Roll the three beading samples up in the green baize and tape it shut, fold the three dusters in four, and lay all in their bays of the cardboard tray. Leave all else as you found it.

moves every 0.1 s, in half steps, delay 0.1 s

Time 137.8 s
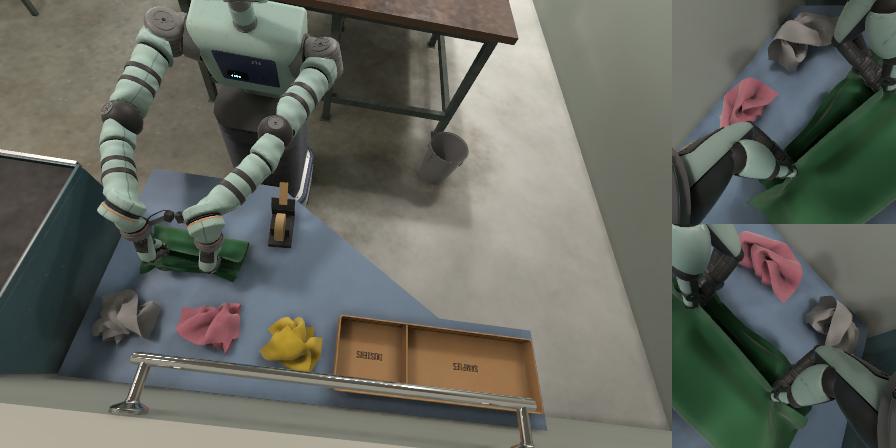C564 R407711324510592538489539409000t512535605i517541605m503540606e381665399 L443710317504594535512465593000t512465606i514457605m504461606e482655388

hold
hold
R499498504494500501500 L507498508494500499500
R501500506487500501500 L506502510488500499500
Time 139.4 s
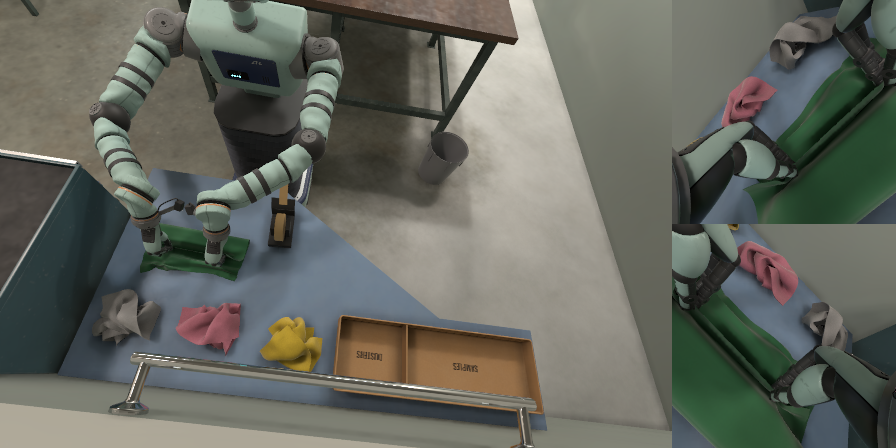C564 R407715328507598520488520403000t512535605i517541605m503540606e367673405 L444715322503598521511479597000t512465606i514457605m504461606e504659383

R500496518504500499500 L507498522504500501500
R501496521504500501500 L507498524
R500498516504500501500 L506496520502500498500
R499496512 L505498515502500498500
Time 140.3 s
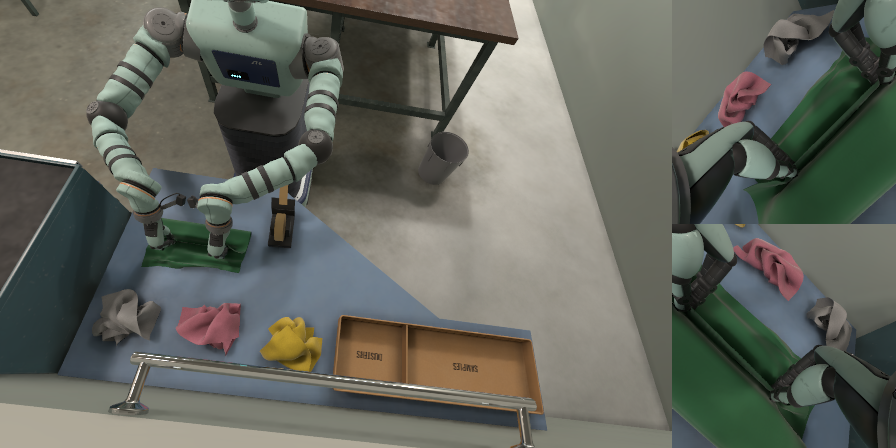C564 R408715332508597523488524404000t512535605i517541605m503540606e365673407 L445715328503597524512476596000t512465606i514457605m504461606e509659382

hold
R499500504498500500500e498498500 L502500502498500500500
R499502504494500501500 L501502504494500501500
R500502502491500502500 L503502505491500502500
R500502502492500500500 L503502503492500500500
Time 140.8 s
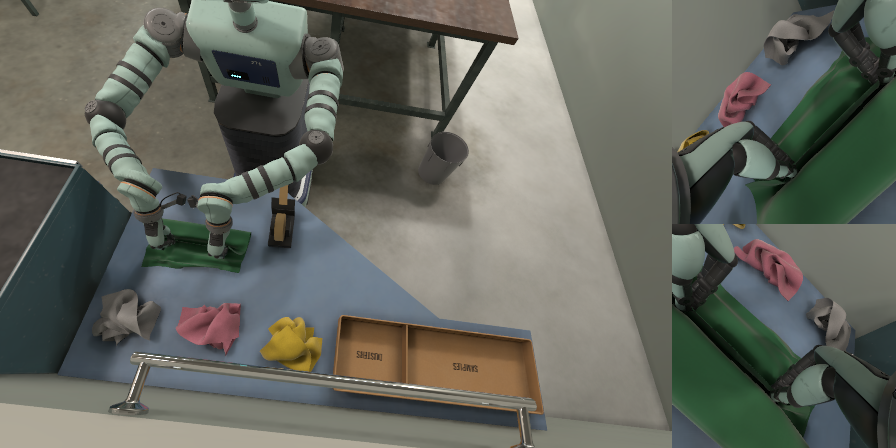C564 R408715332508598521488521403000t512535605i517541605m503540606e364673407 L445715328503598521512478597000t512465606i514457605m504461606e509659382

R500504502
R500504502 L502502502
R501502506t501512496i500495498m500497498 L503502507t502487496i502509497m500502498
R500502510t501506498i500498499m500500499 L504502509t501493497i503505498m500500498
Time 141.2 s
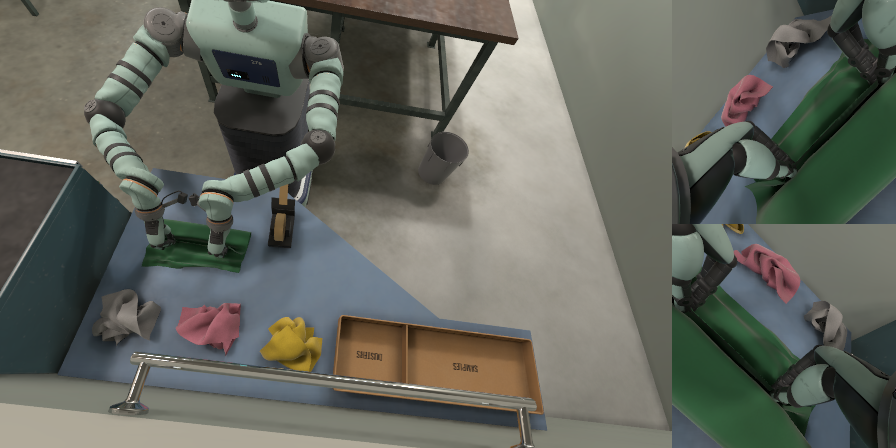C564 R408715332508598517488518402000t512535605i517541605m503540606e363674408 L445715328502598518512482598000t512465606i514457605m504461606e510659382

R500500510t500496499i501507500m500508499 L504500511t501503499i503496500m500492500
R502500511t500501499i500502500m500503499 L504498511t500500499i501499500m500498499
R502498511t500495499i500508499m500508500 L504498509t499503499i501491501m500493500
R500498508t500497500i500505500m500503501 L503496507t500499499i501495500m500498500
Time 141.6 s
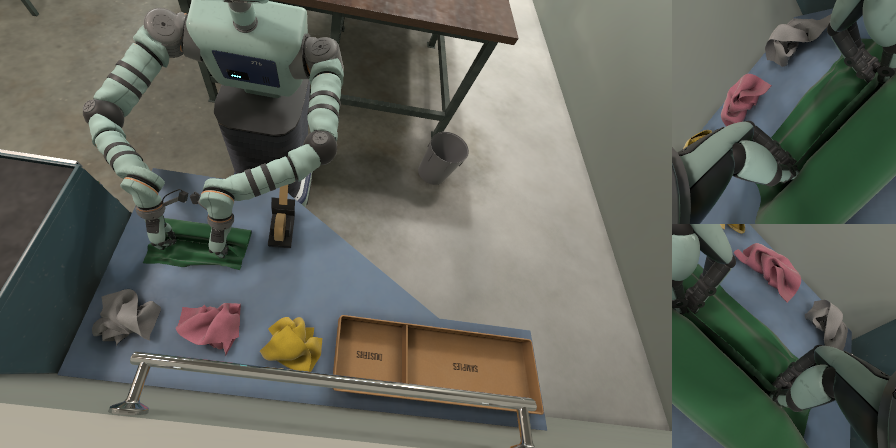C564 R408716334508598517488518402000t512533605i518544605m503544605e361674409 L445716330503598518512482598000t513468605i517458605m504456605e512659382

R500498508t500491499i500511499m500508501 L502496509t500504498i501489497m500493500
R500496508t500493500i500508500m500505501 Lt500500499i501489499m500499500
R500498508t501488499i500512499m500511500 L500498508t500506500i501483497m500495500
R503498507 L500496508t500504501i500491500
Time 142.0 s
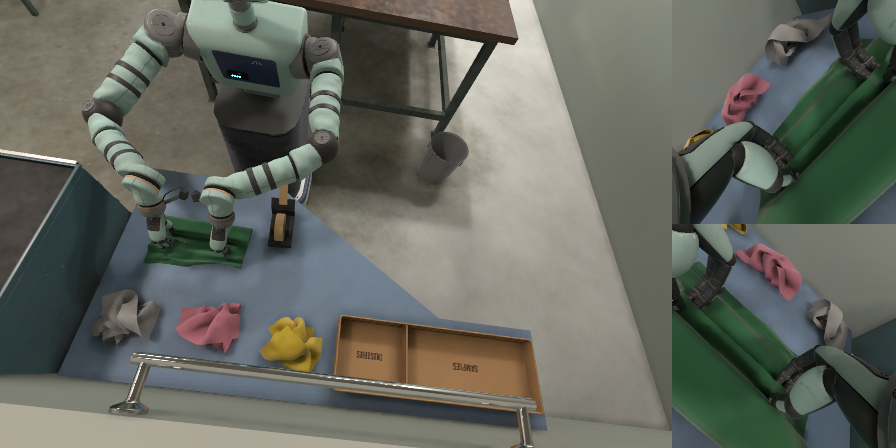C564 R408716335508598517488518402009t513529603i518553604m503549605e361674409 L445716331503598518512482598005t513469604i518451604m504452605e513659382

R503496507t500484500i500513500m500515501 L502496509t500510501i499489500m500491500
R503496507t500484500i500511500m501514501 Lt500514500i499489500m500490500
Rt500487501m501512501 L501498504t500514500i499489500
Rt500495501i500505501m500506501 L502498502t500512499e498496502
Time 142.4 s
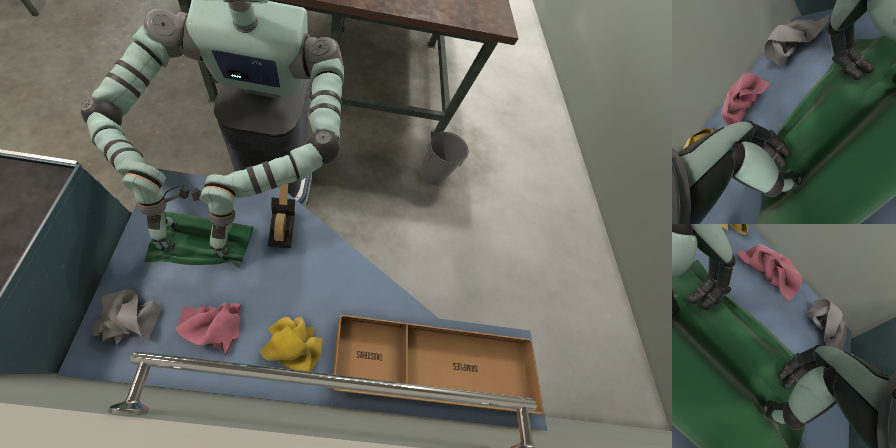C564 R408715336508598517488518402033t513517603i518565604m504560604e360674410 L445715332503598518512482598023t513476604i518438604m504444605e513659382

Rt500507501i500496502m499498501 Lt500509500i500496501
Rt500513499i500491501m499495500 Lt500508500i500498501m500498500
Rt500515498i500489499m500494499 Lt500498500m500501500
Ri500492499 Lt501490500i500504501m500503500
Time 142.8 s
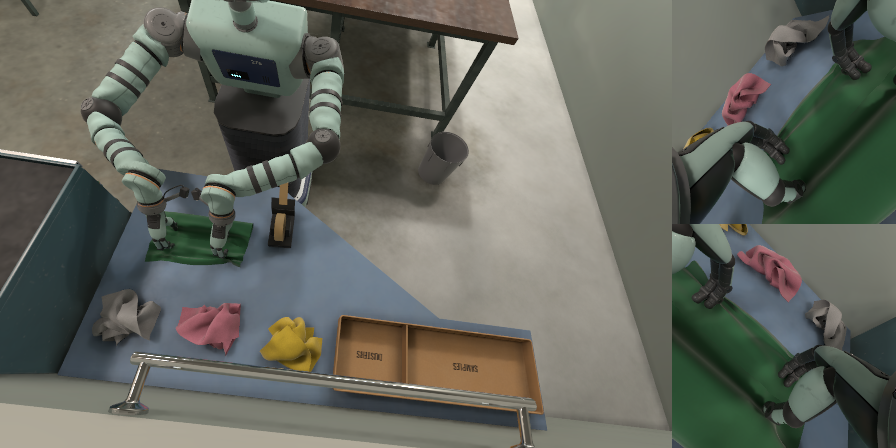C564 R408715336508598517488518402030t513521603i518564605m503561605e360674410 L446715332502598518512482598035t513484603i517434604m504440605e513658382

Rt499492502i500501501m500502501 Lt501485498i500507500m500505499
L502500502500500500500t501487498
Ri500504502m500504502 Lt499506501i501502500m500497500
R500500502i500504501 Li501499501m500496501
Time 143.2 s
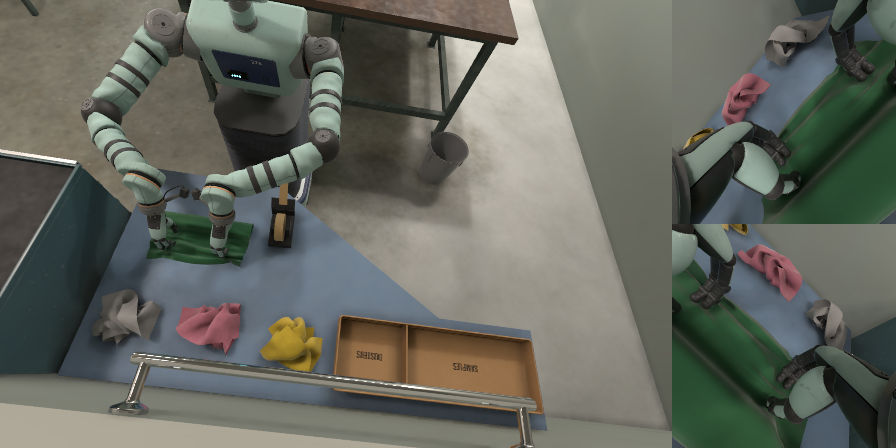C564 R408715336508598517488518402024t513522604i517558605m503559604e360674410 L445715332502598518512482598017t514472602i517440604m504444604e514658382

Ri501504501m500504502
Lt500504501
Rt500501500i501502500m500502501 Lt500500501i500500501m500500501
R502500500i500502500 L500496500t501495500i500501500m500501500
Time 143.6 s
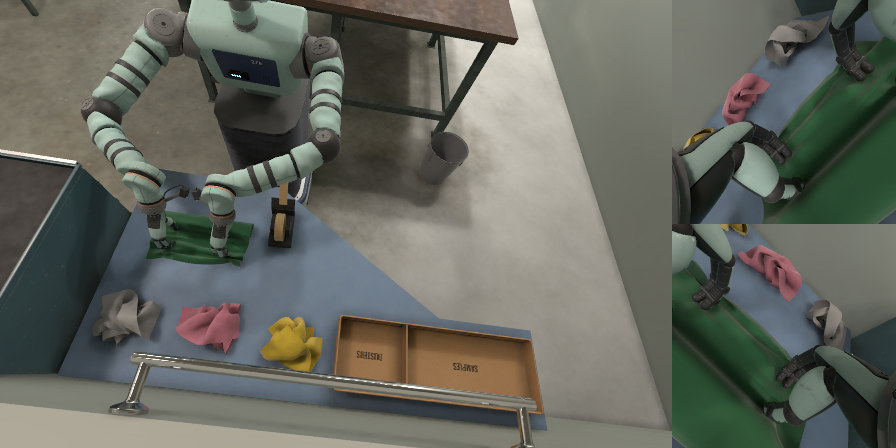C564 R408715336508598517488518402029t512518605i518560606m504560605e360674410 L446715332502598518512482598028t512481604i518441605m504440605e514658382

R502496500500500502500t500503500i500498500m500498501 L498494500t501489498i500505499m500503499
R500490498t501505499i499496499m500499500 L498488498498500502500t501485496i499509498m500506498
R501484496498500500500t501510498i499492499m500497499 L499482496t500491498i499505499m500504499
R501478494496500499500t501514497i499490498m500495498 L501478494496500501500t499504502i500500501m500502501
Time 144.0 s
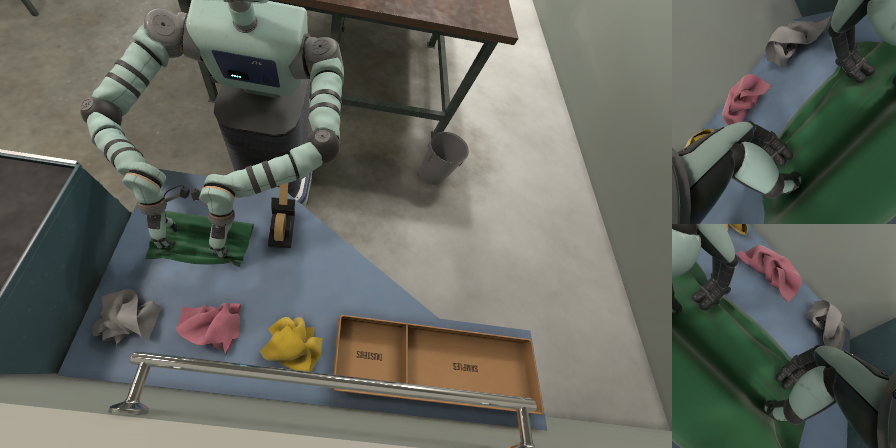C564 R408715336507598517488517402025t513521604i518558605m504558606e360674409 L445714331502598517512483598015t513472603i518446604m504443604e513657382

R500476490496500501500t500502501i500497501m500496500 L500478492496500501500t500505502m500499501
R499482487496500501500t500498501i501501500m500499500 L499482487496500501500t500505502m500500501
R499490487496500501500t499495502i501502501m500500501 L499490487496500501500t500499500i500501500
R499494485496500501500t500499500i500499500 L499494485494500501500t500494498i500504499m500502499
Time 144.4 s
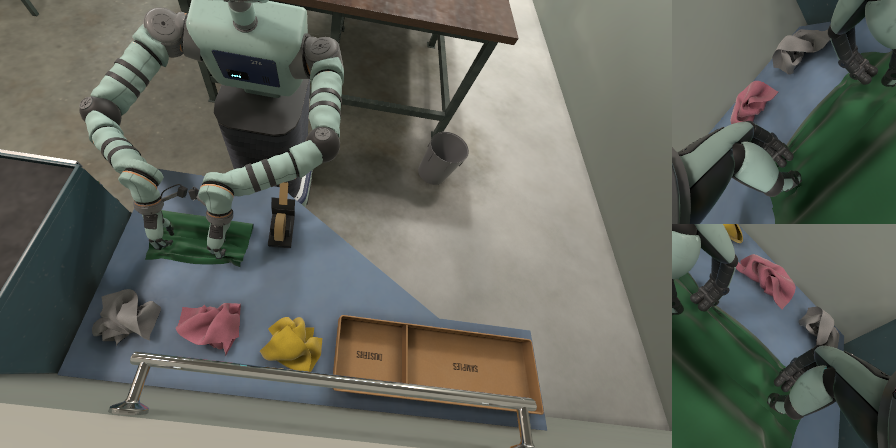C564 R408711333507599514488515402013t513528604i517552605m504554605e361672408 L445710329501599514512486598016t513473604i518446605m504445605e513656382

R500496484494500501500t500505499i500496500m500498500 L500498484t500499500i500501500m500501500
R499498487t500501500i500499500m500499500 L499498487496500501500t500497499i500502499m500501499
R500500492t500499500i500501500m500498500 L500500492t500504501i500499500m500501500
R501498496498500500500m500499500 L501498496498500500500t500499500i500501500
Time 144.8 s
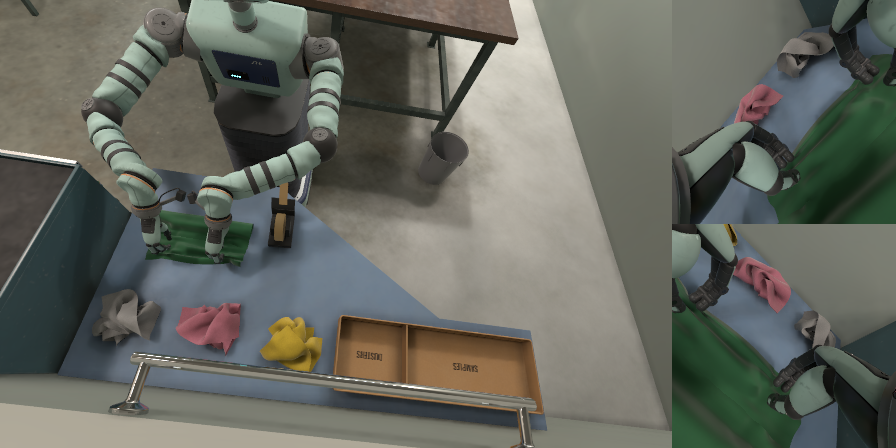C564 R408710329506599511488511401011t513529604i518550605m504554605e362672408 L444710325501599511512489599011t513471604i518448605m504446605e511656382

Lt500495499i500504500m500502500
Lt501489496i500507498m500503499
Lt500504501i500498501m500500501
hold
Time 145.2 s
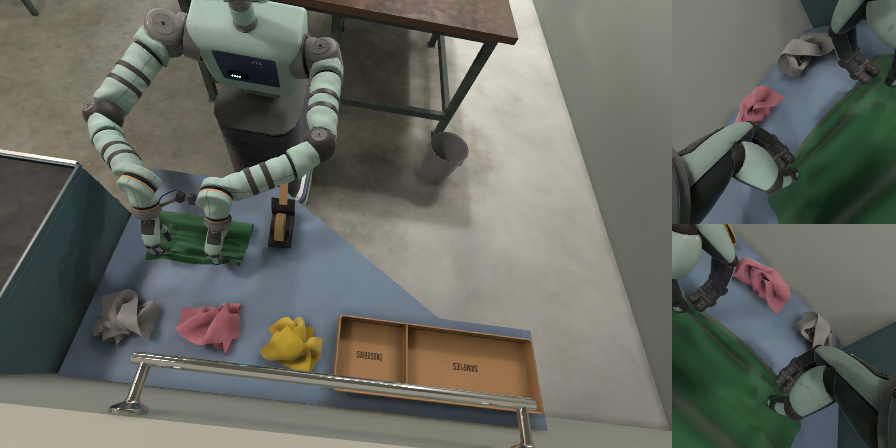C564 R408711329507599510488511401013t513527604i518552605m504553605e363672407 L444711324501599510512490599004t513467603i518452604m504448604e511656382

hold
hold
R500498500
hold
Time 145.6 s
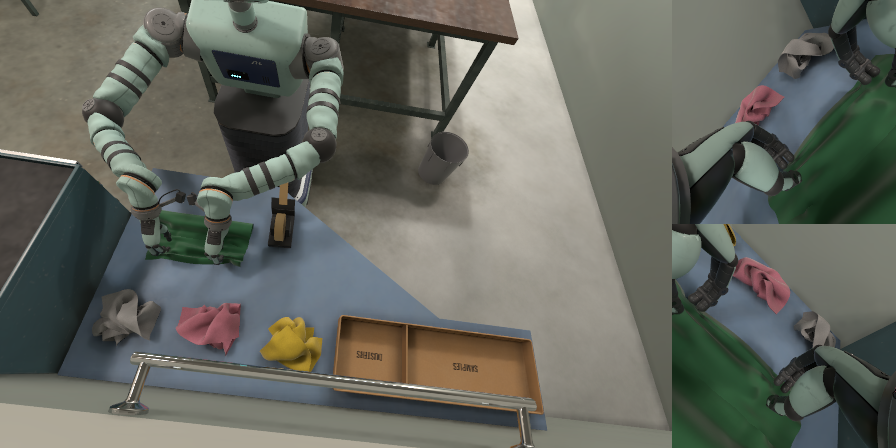C564 R408711328506599510488511401013t513527604i518552605m504553605e363672407 L444711324501599510512490599013t513473604i518447606m504447606e511656382

R502496502
hold
hold
R501496504502500500500t500498500i500501500m500501500 L503496505502500500500t500501500i500499500m500499500
R501496506504500501500t500496500i500504500m500503500 L502496509t500502500i500498500m500498500
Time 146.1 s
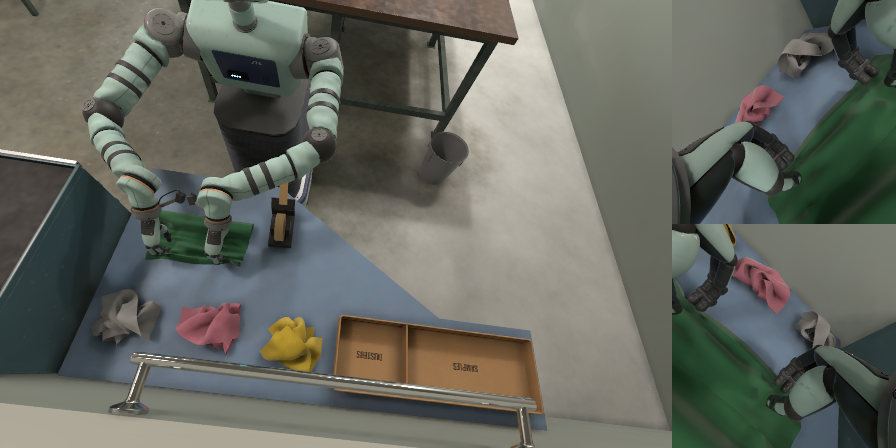C564 R408711328506599510488511401014t513526604i518552605m504553605e363672407 L444711324501599511512489599014t513474604i518447606m504447606e511656382

R502494511506500501500 L502496511504500499500t500504500i500497500m500497500
R501494513506500501500t500497500i500503500m500503500 L504496511507500497500t500502500i500498500m500498500
R501494513506500501500t500497500i500503500m500503500 L506496512508500500500t500504500i500496500m500496500
R501496513508500502500t500497500i500503500m500503500 L506496512508500500500t500502500i500498500m500498500
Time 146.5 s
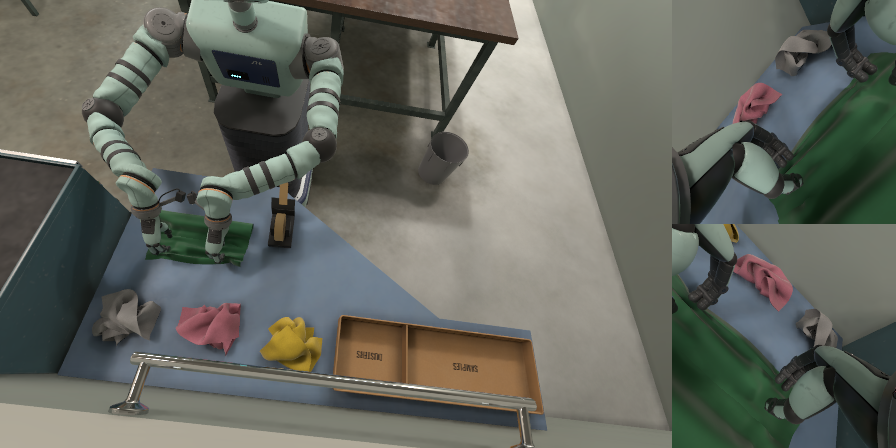C564 R408710330506599514488515402021t513523604i518556605m504556605e363671407 L445710326502599515512485598020t513477604i518444606m504444606e511656382

R502496511508500502500t500496500i500504500m500504500 L504494511506500499500t500505500i500496500m500495500
R502494511508500502500 L504494511506500499500t500502500i500499500m500498500
R501494513508500502500t500496500i500504500m500504500 L504496511508500500500t500505500i500495500m500495500
R501494513508500502500 L503496513509500498500t500502500i500498500m500499500
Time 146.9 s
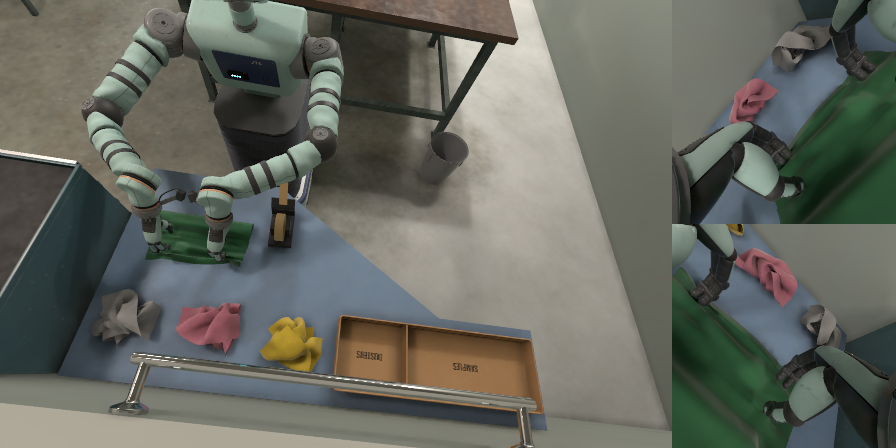C564 R408710333504598520488521403029t513519604i518560605m504560605e364670406 L446710328502598520512480597027t512480604i518441606m504440606e511656382

R500494510508498502500t500495500i500504500m500504500 L503494513507500497500t500505500i500495500m500495500
R500494510508498500500t500497500i500502500 L504494511506500499500t500502500i500499500m500499500
R501494513508500500500t500495500i500504500m500504500 L504496511508500500500t500506500i500495500m500495500
R501496513506500501500t500497500i500502500 L504496511506500499500t500502500i500499500m500499500
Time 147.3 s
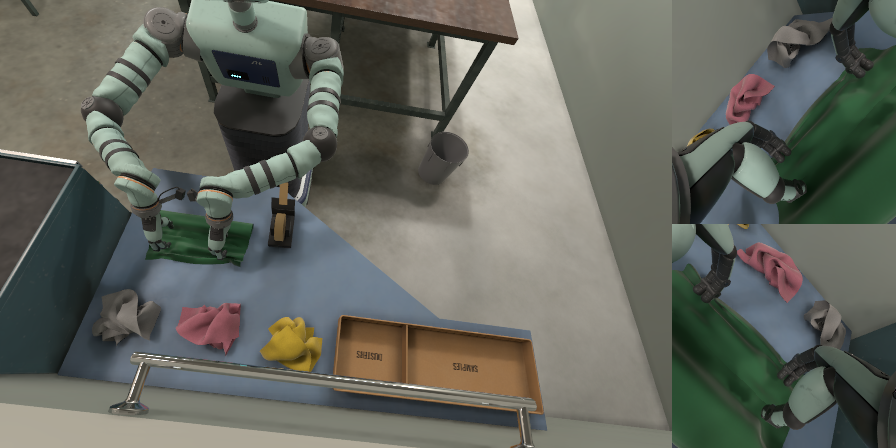C564 R408709335504596526489527404037t512515604i518564605m504564605e364669406 L446710330503597526512474596035t512484604i518437606m504437606e511655382

R501500513502500502500t500495500i500505500m500505500 L503500513t500506500i500494500m500494500
R503504513498500502500t500498500i500502500m500502500 L503504513498500502500t500501500i500498500m500499500
R501506513496500501500t500495500i500505500m500505500 L503506513496500501500t500506500i500494500m500494500
R501506513494500501500t500498500i500502500m500502500 L503506513494500501500t500502500i500498500m500498500
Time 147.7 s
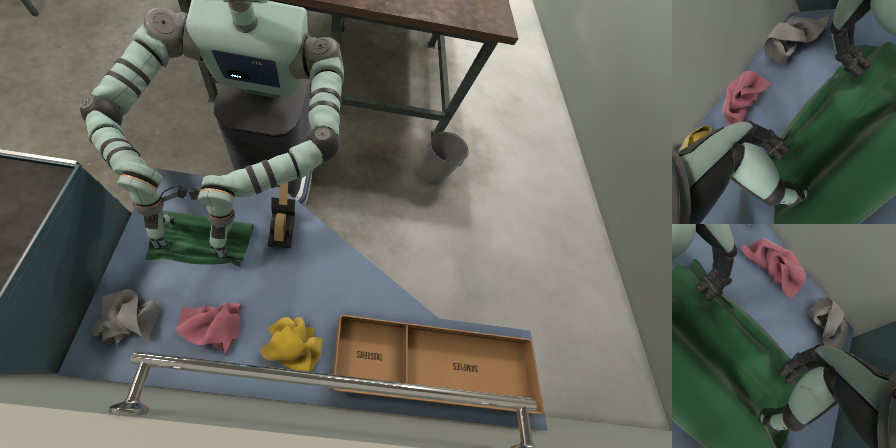C564 R408711337503596527488527404045t512510604i518568605m504569605e363669406 L447711332503596526512473596043t512489605i518433606m504433606e513656382

R502506511t500496500i500504500m500504500 L502506511t501505500i500495500m500495500
R502506509496500499500 L502506509496500501500
R501508506494500501500 L501508506
R501508504t501498500i500501500 L501510504496500499500t500503500i500498500m500498500
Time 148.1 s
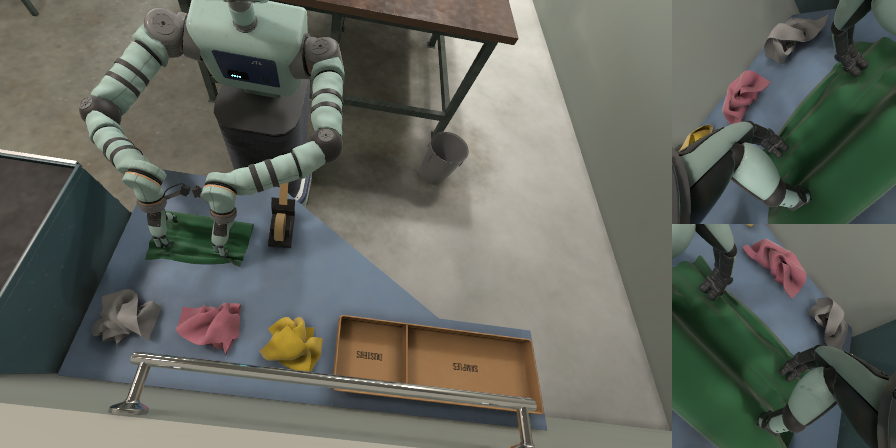C564 R408713339503597523488523403053t512507604i518572605m503573605e361671408 L447713334502597523512477597053t513493605i518428606m504428606e515656382

R501506504498500500500i500502500m500502500 L501508504496500499500
R501504506496500499500t500498500 L503504507496500501500t500503500i500497500m500497500
R501502506496500501500t500496500i500504500m500504500 Lt500503500i500496500m500496500
R501502506t500498500i500502500m500502500 L503502507498500500500t500503500i500496499m500495499
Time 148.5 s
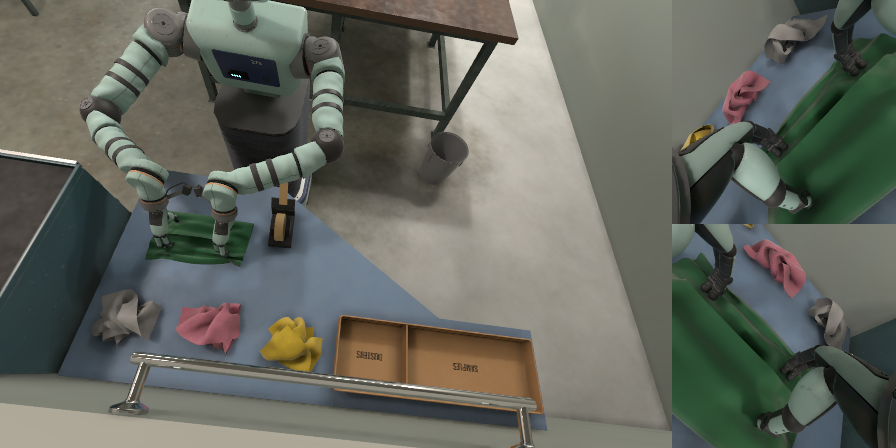C564 R408714339502598520488520403057t513505604i518574605m504574605e360673409 L447714335502598519512481597058t513496605i518425606m504425605e516657382

R501502506498500500500t500496500i500505500m500505500 L503502507498500500500t500503500i500494499m500494499
R501500506498500500500t500498500i500503500m500503500 L501502506t500503500i500494499m500494500
R503500507t500495500i499507499m500507500 L501500506500500500500t500504500i500493499m500493500
R501500506500500502500t500498501i499504500m500505501 L503500507498500500500
